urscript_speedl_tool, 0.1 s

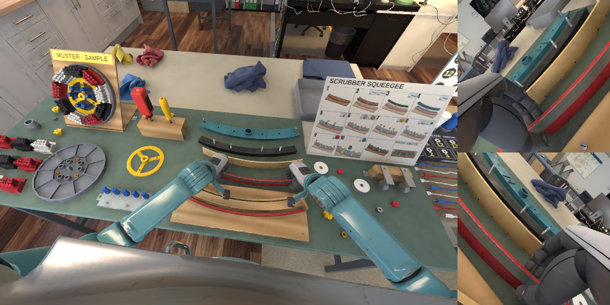R 223 615 309, -1 99 13, -9 -13 99, 22, tips 15 28 124, 21 65 125, 4 65 125. L -28 616 341, 4 99 12, -35 13 -93, 21, tips 15 -29 124, 21 -65 125, 4 -65 125. Base. Camera 651, 0 82 58, 100 0 0

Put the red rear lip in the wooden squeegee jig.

speedl(in_tool([0.005, 0.002, 0.004, 0.00, 0.00, 0.00]), a=5) # right
rq_move(206) # right
set_thumb([0.000, 0.033, -0.001]) # right
set_index([0.000, -0.018, -0.002]) # right
set_middle([0.000, -0.032, -0.001]) # right
speedl(in_tool([0.000, 0.000, 0.000, 0.00, 0.00, 0.00]), a=5) # left
rq_move(208) # left
set_thumb([-0.001, -0.033, -0.001]) # left
set_index([-0.005, 0.032, 0.000]) # left
set_middle([0.000, 0.022, -0.001]) # left
set_base([0.000, 0.000, 0.00])
